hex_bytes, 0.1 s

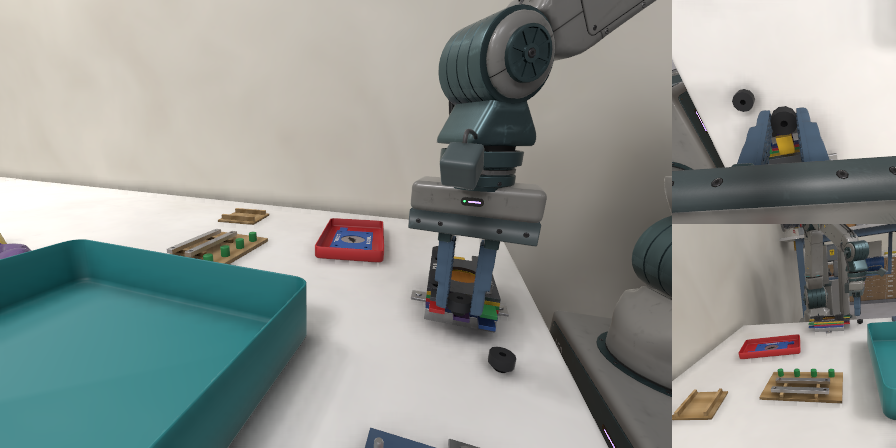R 134 164 301, 0 100 0, -90 0 44, 23. Base. Camera 231, 1 28 96, 100 -2 0

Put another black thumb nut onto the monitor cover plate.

78278E7CF7FF800531DEC800800800
